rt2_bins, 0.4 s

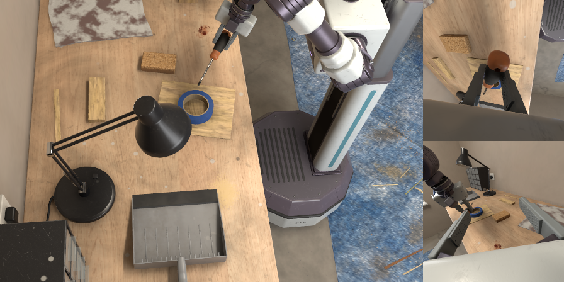R 400 -226 246, 63 78 -7, 78 -61 14, 104. L 408 5 134, 34 10 -94, -85 46 -26, 31. Camera 635 1052 1390, -11 -49 -87, -99 10 7

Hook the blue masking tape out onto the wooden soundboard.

1 128 128 128 128 128 128 0 128 128 128 128 128 128 255
